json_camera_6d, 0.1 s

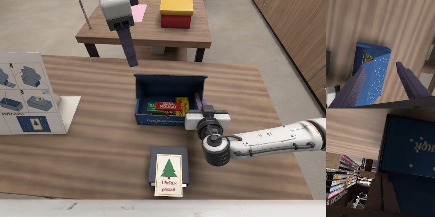R 136 -44 588, 2 -56 82, -100 -1 2, 2. L -92 -157 415, 3 40 92, -31 -87 38, 70. Base. Head 0 55. Camera 551, 0 -58 -82
{"right": {"position": [0.136, -0.044, 0.588], "rotation": [0.006, 0.825, 0.565, -1.000, -0.009, 0.023], "gripper": 0.002}, "left": {"position": [-0.092, -0.157, 0.415], "rotation": [-0.950, 0.295, -0.101, -0.311, -0.869, 0.384], "gripper": 0.070}, "base": [0.000, 0.000, 0.000], "head": [0.001, 0.959]}

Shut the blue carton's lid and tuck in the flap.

{"right": {"position": [0.138, -0.042, 0.592], "rotation": [0.005, 0.833, 0.553, -1.000, -0.009, 0.022], "gripper": 0.000}, "left": {"position": [-0.041, -0.161, 0.425], "rotation": [-0.995, 0.092, -0.034, -0.097, -0.857, 0.505], "gripper": 0.070}, "base": [0.000, 0.000, 0.000], "head": [0.002, 0.958]}
